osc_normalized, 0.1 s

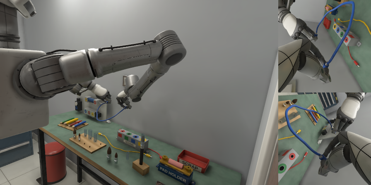R 621 -82 238, 50 1 -87, -1 100 0, 2, tips 18 38 121, 19 63 124, 7 49 68, -11 47 59. L 617 83 239, 69 4 -72, -6 100 0, 2, tips 18 -37 122, 19 -62 124, 7 -49 67, -11 -47 60. Base. Camera -158 -721 567, 80 56 -22, 58 -81 6

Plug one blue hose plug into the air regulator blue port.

[0.000, 0.000, 0.000, 0.000, 0.000, 0.000, 1.00, 0.000, 0.000, 0.000, 0.000, 0.000, 0.000, 0.000, 0.000, 0.000, 0.000, 0.000, 0.000, 0.002, 0.001, -0.002, 0.000, 0.000, 0.000, 1.00, 0.000, 0.000, 0.000, 0.000, 0.000, 0.000, 0.000, 0.000, 0.000, 0.000, 0.000, 0.000, -0.016, 0.157, -0.002]
